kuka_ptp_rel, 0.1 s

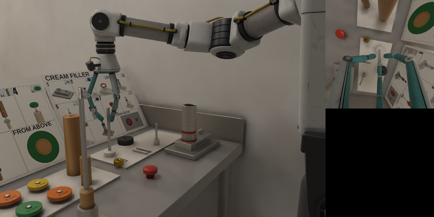R joints 69 36 -65 81 70 -99 57, 669 -258 141, 0 0 -100, 95 -31 0, 28, tips 0 -20 199, 18 10 200, -17 10 200. Torso joints 459. Base. Camera 1 391 371, 56 -80 -22, -82 -57 0

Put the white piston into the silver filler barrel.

PTP_REL {A1 -0.05, A2 0.01, A3 0.02, A4 0.02, A5 -0.03, A6 0.01, A7 0.00}
GRIP(27.7)
